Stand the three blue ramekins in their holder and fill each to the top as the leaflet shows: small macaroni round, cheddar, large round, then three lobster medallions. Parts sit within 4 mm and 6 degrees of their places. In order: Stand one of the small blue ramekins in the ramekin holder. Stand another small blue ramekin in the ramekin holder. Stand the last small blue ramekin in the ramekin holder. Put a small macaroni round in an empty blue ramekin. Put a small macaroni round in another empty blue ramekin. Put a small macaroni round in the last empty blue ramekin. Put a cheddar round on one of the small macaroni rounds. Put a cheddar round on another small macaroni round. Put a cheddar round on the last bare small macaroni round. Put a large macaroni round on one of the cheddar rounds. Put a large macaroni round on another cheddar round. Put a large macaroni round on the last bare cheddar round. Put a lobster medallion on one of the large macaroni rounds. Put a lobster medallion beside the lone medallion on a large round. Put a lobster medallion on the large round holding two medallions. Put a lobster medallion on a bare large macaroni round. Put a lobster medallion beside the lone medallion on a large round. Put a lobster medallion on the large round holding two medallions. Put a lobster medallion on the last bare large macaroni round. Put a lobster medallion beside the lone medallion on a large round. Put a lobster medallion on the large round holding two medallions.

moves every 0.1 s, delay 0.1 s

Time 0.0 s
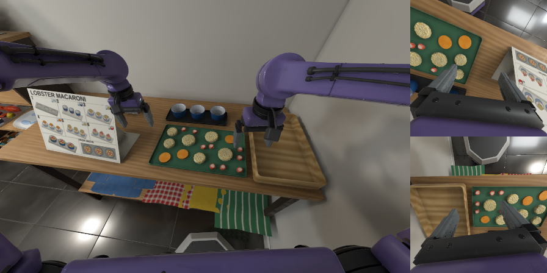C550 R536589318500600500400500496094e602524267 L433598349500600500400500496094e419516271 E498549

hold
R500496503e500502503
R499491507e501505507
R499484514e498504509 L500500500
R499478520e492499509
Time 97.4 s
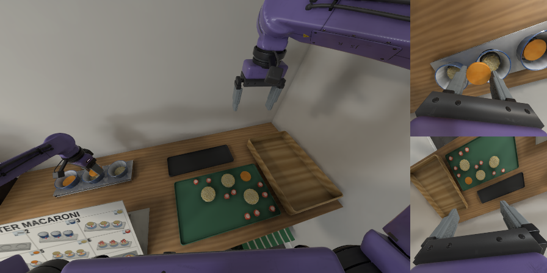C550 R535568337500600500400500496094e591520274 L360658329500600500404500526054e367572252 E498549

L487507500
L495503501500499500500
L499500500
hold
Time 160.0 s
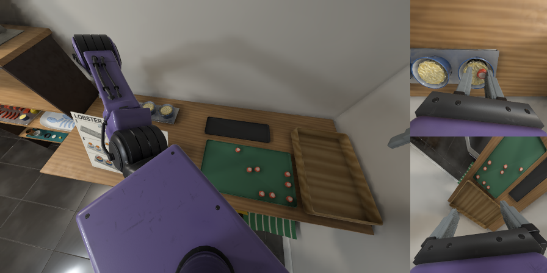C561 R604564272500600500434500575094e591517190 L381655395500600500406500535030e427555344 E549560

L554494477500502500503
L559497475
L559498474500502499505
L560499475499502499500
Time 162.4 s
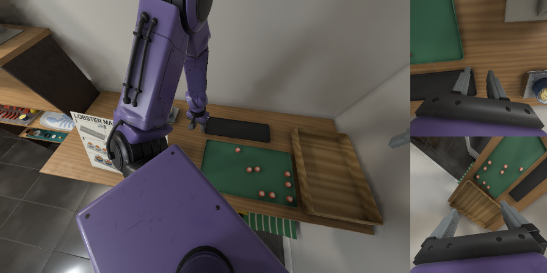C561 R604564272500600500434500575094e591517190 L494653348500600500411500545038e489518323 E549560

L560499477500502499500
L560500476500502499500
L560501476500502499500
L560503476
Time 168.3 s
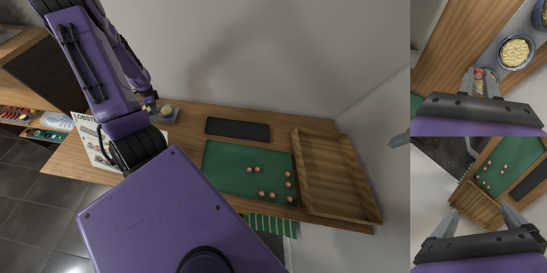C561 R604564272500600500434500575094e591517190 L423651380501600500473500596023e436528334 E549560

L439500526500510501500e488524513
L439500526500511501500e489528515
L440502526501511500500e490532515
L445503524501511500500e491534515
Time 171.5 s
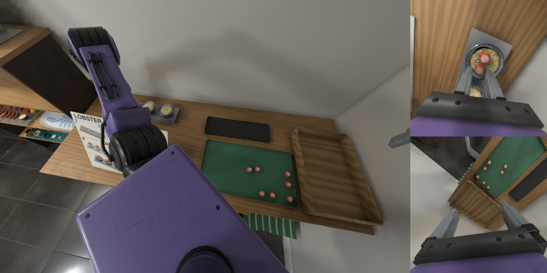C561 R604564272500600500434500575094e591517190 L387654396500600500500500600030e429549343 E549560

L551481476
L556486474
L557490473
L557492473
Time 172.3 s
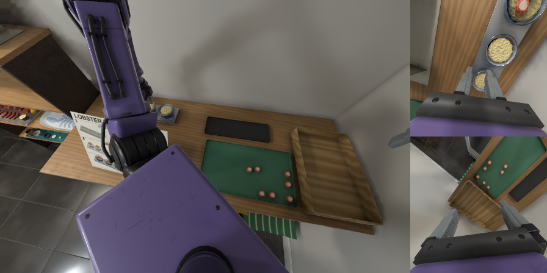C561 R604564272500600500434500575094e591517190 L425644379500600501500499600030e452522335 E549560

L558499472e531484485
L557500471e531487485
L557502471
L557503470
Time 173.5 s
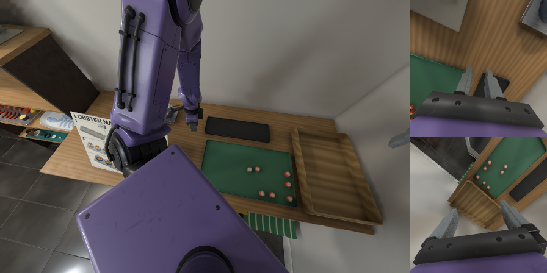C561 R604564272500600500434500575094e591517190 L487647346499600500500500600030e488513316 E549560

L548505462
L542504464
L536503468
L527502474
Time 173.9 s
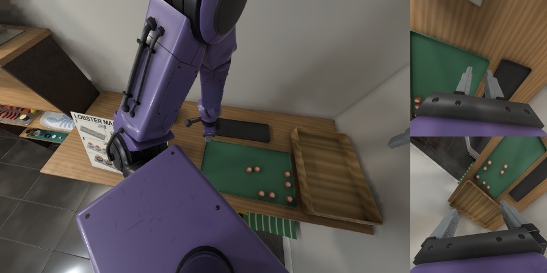C561 R604565273500600500434500575094e591517190 L505649332499600501500499600030e499514306 E549560

L519501481
L511501489
hold
hold
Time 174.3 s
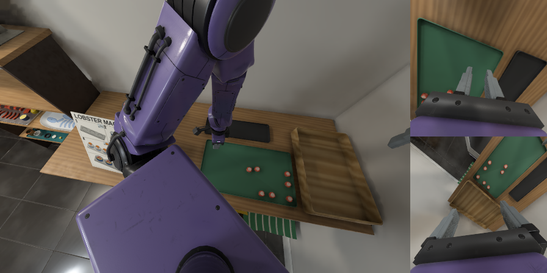C561 R604565273500600500434500575094e591517190 L512649324500600500500500600030e503515300 E549560

hold
hold
hold
L500499499499500500500
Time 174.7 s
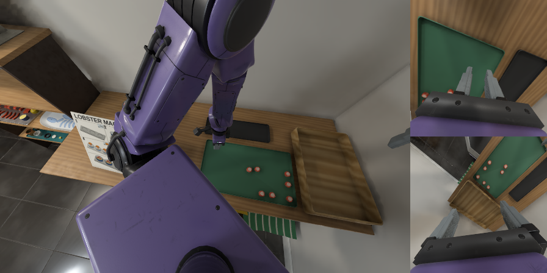C561 R604564272500600500434500575094e591517190 L513650324500600500500500600030e503515300 E549560

L499500496498500500500
L499500492496500501500e496500505
L497501486493501502500e493499511
L496501482491501502500e490499516
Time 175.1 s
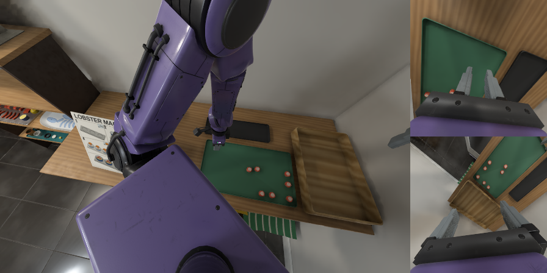C561 R604564272500600500434500575094e591517190 L512649321499600495500505600030e501514302 E549560

L495500479490501503500e488499520
L493499478489501504500e485500524
L491498478489502504500e482501527
L489498479489502505500e479503530
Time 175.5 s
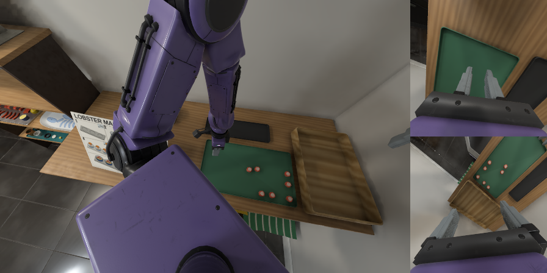C561 R604564272500600500434500575094e591517190 L511649314495599484501516599030e498514308 E549560

L489497482491503506500e476504531
L489497487493503506500e474506532
L490497493496503505500e473508532
L491499499499503504500e472510532
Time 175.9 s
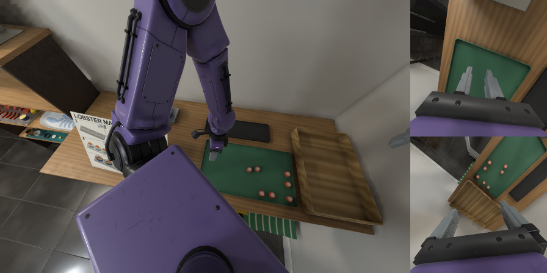C561 R604564272500600500434500575094e591517190 L506648308487595473503528596030e487516322 E549560

L494500505503503503500e471512530
L498502511506502501500e471514528
L502502516508501499500e472515525
L506503519510500497500e473515523
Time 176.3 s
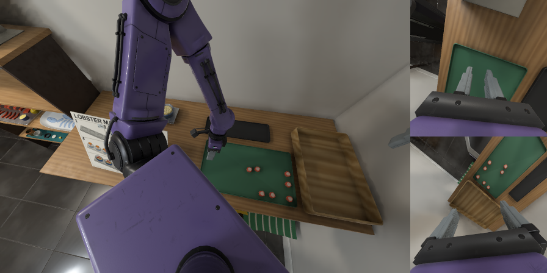C561 R604564272500600500434500575094e591517190 L505648310485596477505524597030e479520330 E549560

L509503521511498495500e475515520
L512502521511497494500e477515517
L513501521511496493500e479513514
L513501519510496493500e482512511
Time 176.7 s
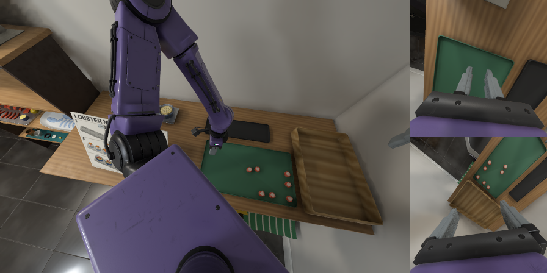C561 R604564272500600500434500575094e591517190 L508649318491599489504511599030e469526338 E549560

L512500516508497493500e486510508
L510499512506498495500e490507506
L507499508504498497500e493505504
L503500504502499498500e497502502
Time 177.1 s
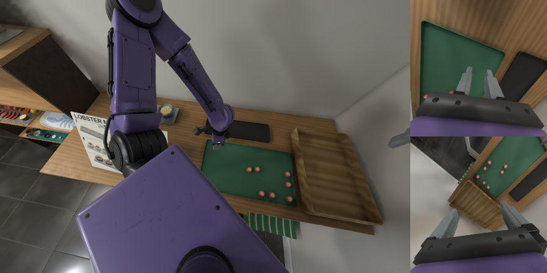C561 R604564272500600500434500575094e591517190 L513649324499600499500501600030e462530342 E549560

Le499501500
hold
hold
hold
L507500496500498500503
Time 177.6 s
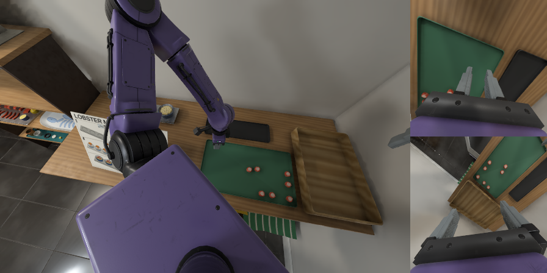C561 R604564272500600500434500575094e591517190 L513649324500600500500500600030e462530342 E549560

L516501492500495500505
L528502486500492500500
L537503481501491500503e544501494
L545503476500490500500
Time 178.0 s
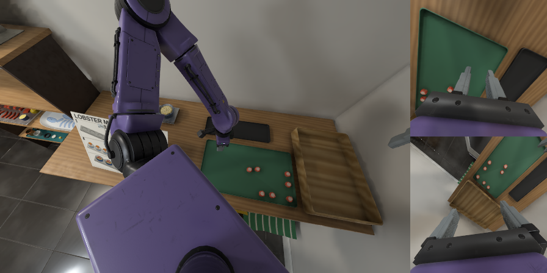C561 R604564272500600500434500575094e591517190 L520650321500600500493500600038e474530341 E549560

L549504473500490500500
L552506472500489500500
L552509472500489499500e552512482
L551513472500489499500e548517482
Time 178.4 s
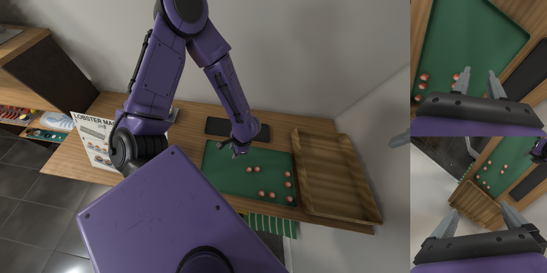C561 R604564272500600500434500575094e591517190 L535651312499600501482499598038e489531336 E549560

L548518474499490499500
L539523479500492499500
L528526486500493499500
L516525492
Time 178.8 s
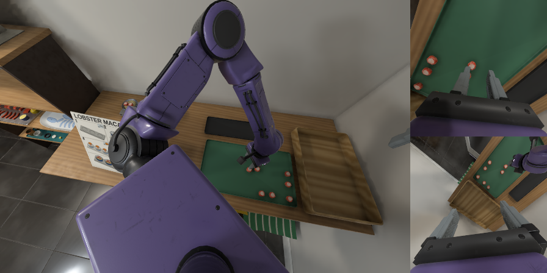C561 R604564272500600500434500575094e590517190 L554659302499600500468499595038e509540328 E549560

L507521497
L502512500
L500505501
hold
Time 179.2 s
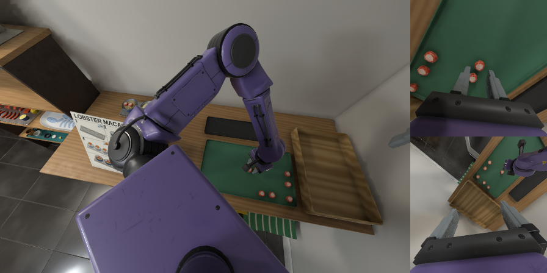C561 R604564272500600500434500575094e591517190 L557666300499600500466499594038e513544326 E549560

hold
hold
L500506500
L499511500e503509502
L499515499
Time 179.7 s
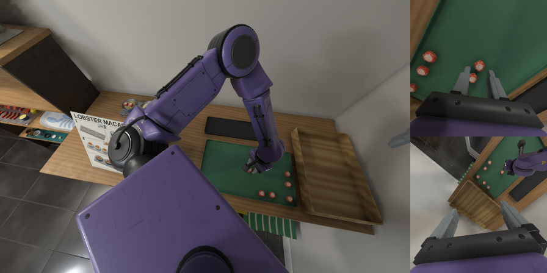C561 R604564272500600500434500575094e591517190 L557667301500600500466499594038e514545326 E549560

L499515499499500499500
L499513500
L500510500
hold
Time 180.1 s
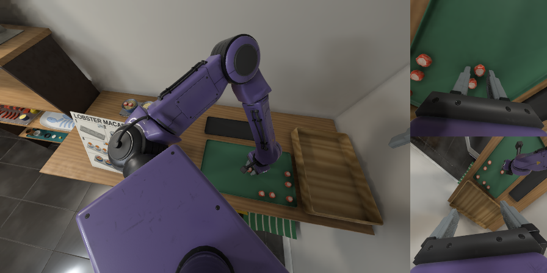C561 R604564272500600500434500575094e590517190 L556672300500600500466501594038e515548326 E549560

L500503500
hold
hold
hold
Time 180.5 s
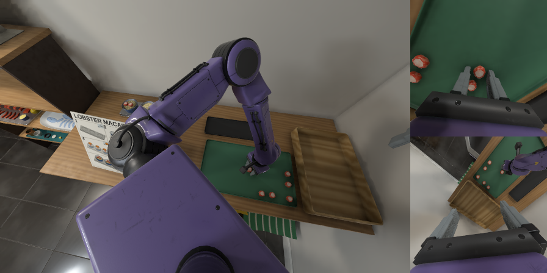C561 R604564272500600500434500575094e591517190 L557674300500600500466501594038e516549326 E549560

L500499500500500500480
hold
hold
hold
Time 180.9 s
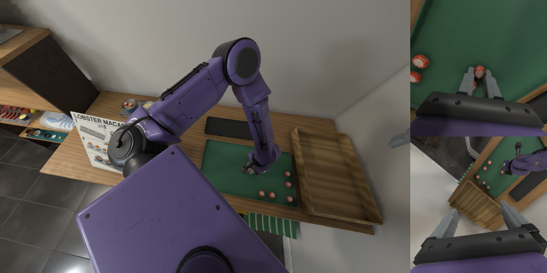C561 R604564272500600500434500575094e591517190 L557673300500600500466501594024e516549326 E549560

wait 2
L500491500
L499480500
L496466502500498500500
L490457506500496501500e475469508
L479456516500494501500e464466513
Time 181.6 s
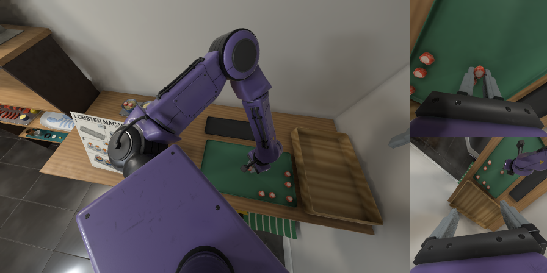C561 R604564272500600500434500575094e590517190 L556665301501600500464501593024e510541327 E549560

L467461525500493501500e455468518
L456472533500491500500e450472519
L451480537500491501500e448478518
L448489539500491501500e448484516
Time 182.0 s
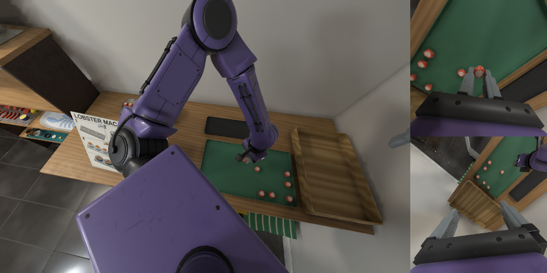C561 R604564273500600500434500575094e591517190 L544652310501600500456501590024e493530334 E549560

L448493539500491501500e448488514
L447496538501491501500e447492512
L447497538501491501500
L446498538501491501500
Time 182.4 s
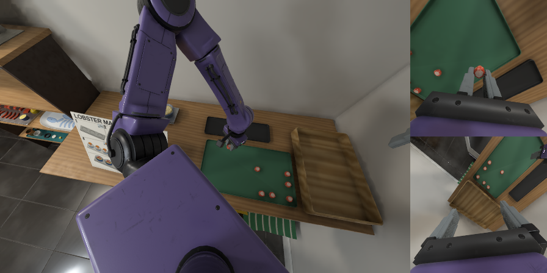C561 R604564272500600500434500575094e591517190 L525649325501600500446501584024e472527339 E549560

L446498538500491501500e442499503
L445499537500491501500e442501499
L445500537500491501500e445503495
L445501536500491501500
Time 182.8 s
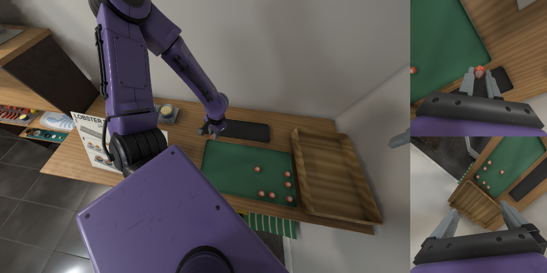C561 R604564272500600500434500575094e591517190 L507648337501600499437501578024e455527339 E549560

L445502535500491502500e469493484
L444502534500491502500e485487482
L444502535501491502500e494485483
L444502536501491501500e497488487
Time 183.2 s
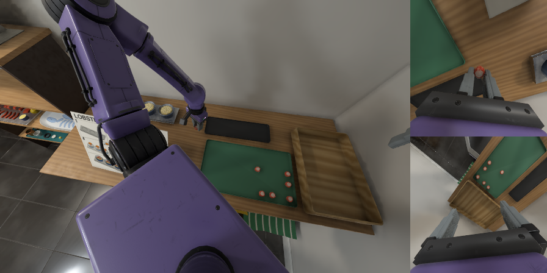C561 R604564272500600500434500575094e591517190 L485649351501600499428501569024e441524332 E549560

L443503536501491501500e500491491
L442503535501491501500e500495495
L442503534500491501500e498499499
L443502533500491500500e496503502
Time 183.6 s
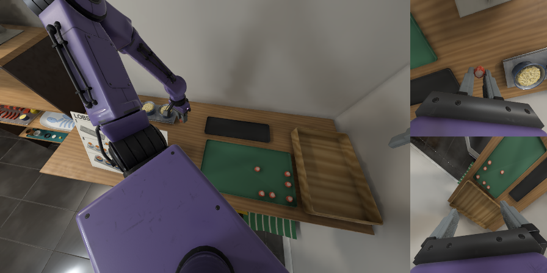C561 R604564272500600500434500575094e591517190 L464650364501600500420501561024e439522330 E549560

L443502532500491500500e494506504
L443502531501491501500e492509505
L443502530501491501500e490512506
L443501530501491501500e489514507
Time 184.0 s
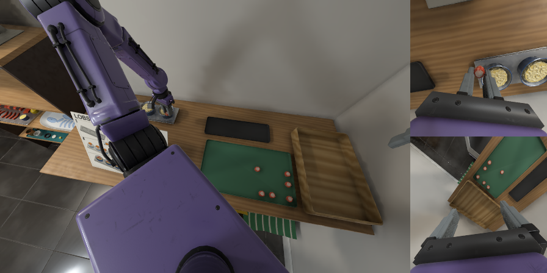C561 R604564272500600500434500575094e591517190 L443651376501600500414501551024e436525332 E549560

L442501530500491500500e491517510
L442501529500491500500e494519513
L442501528500491501500e497521515
L442500528500491501500e498524516
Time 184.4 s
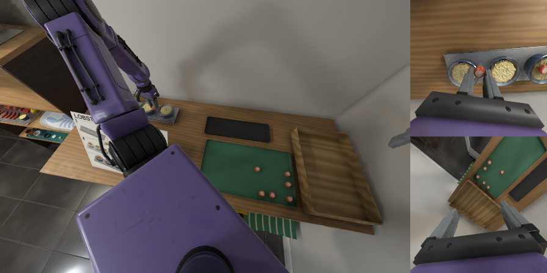C561 R604564272500600500434500575094e591517190 L424651386501600499409501542024e433530335 E549560

L442500528501491501500e498528518
L442501528501491500500e497534518
L443502527501491501500e493539517
L448504524501491501500e487542512
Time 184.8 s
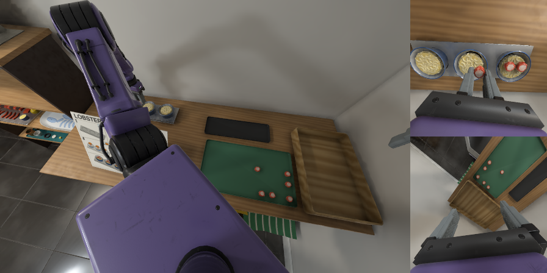C561 R604564272500600500434500575094e591517190 L402651396501600499405501531024e432541341 E549560

L456505521501492501500
L468508515500493500500
L478508510500494500500
L488506505
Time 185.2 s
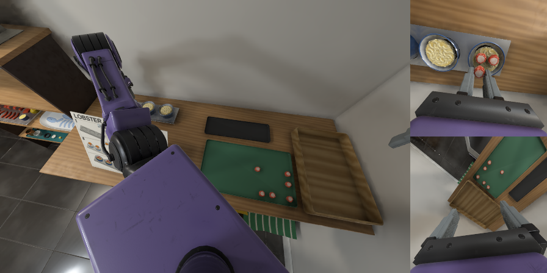C561 R604564272500600500434500575094e591517190 L385653405501600499402501520024e425559344 E549560

L495503502501498501500
L500501500
hold
hold
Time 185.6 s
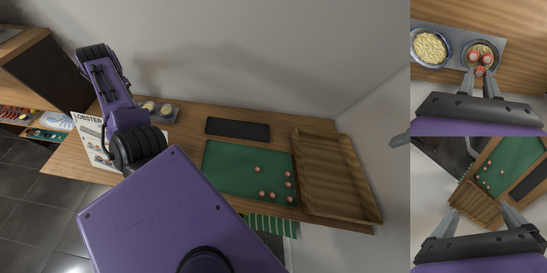C561 R604564272500600500434500575094e591517190 L382655406500600500402500517024e424561344 E549560

L500502500
L501506500
L501509499
L501509499
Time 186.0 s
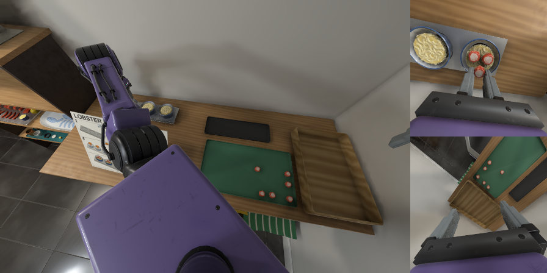C561 R604564272500600500434500575094e591517190 L383656406500600500402500517024e424562344 E549560

L501508500
L500507500
L500505500
L500503500500500500510
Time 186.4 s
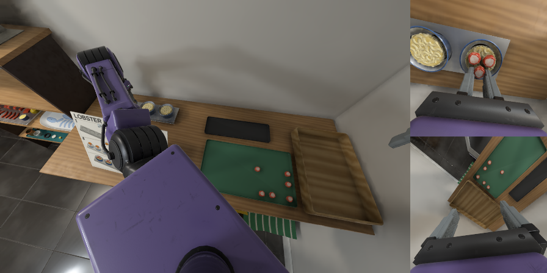C561 R604564272500600500434500575094e591517190 L383659406500600500402500518024e423564344 E549560

L501501500500500500507
hold
hold
hold
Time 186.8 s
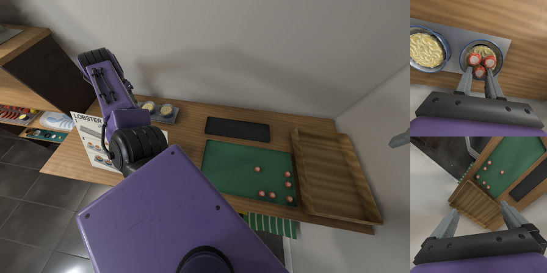C561 R604564272500600500434500575094e591517190 L383659406500600500402500517031e423564344 E549560

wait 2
L502492499
L506485497
L519482490500502500500
L532486481500505500500
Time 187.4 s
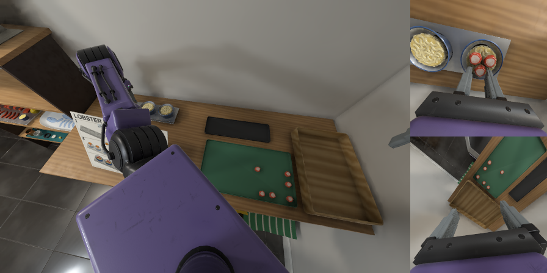C561 R604564272500600500434500575094e591517190 L384657405500600500402500517031e425561344 E549560

L544491473500509500500
L552494469499511500503
L556497467499512500500
L557498466499513499500
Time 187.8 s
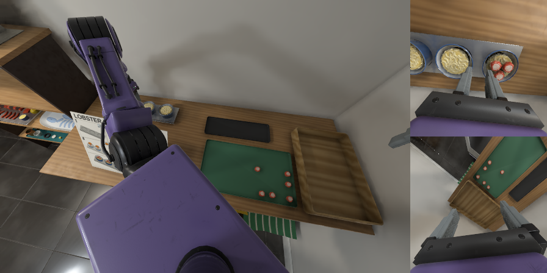C561 R604564272500600500434500575094e591517190 L401653396500600500404499528034e436540343 E549560

L557500466499513499500
L554500468499512499500
L538500479499508500500e508483491
L518500490499504500503e491492491
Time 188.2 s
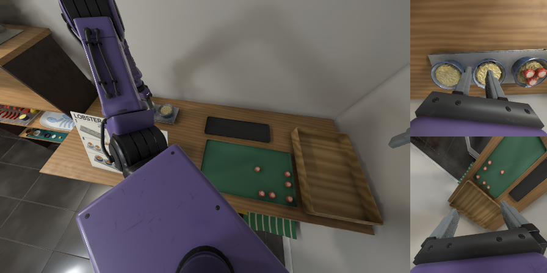C561 R604564272500600500434500575094e591517190 L419653385500600500409500541034e443531340 E549560

Le479499492
Le477501491
L502501499500501499500e479501491
L521500489500505500500e494494492
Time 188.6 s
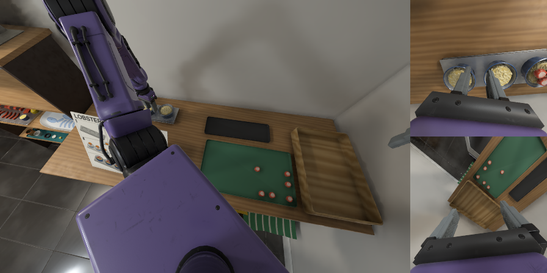C561 R604564272500600500434500575094e591517190 L423653382500600500411500545037e436530335 E549560

L541500477500509500500e512486494
L555499469500512500500
L557499466500512500500
L557499467500512500500
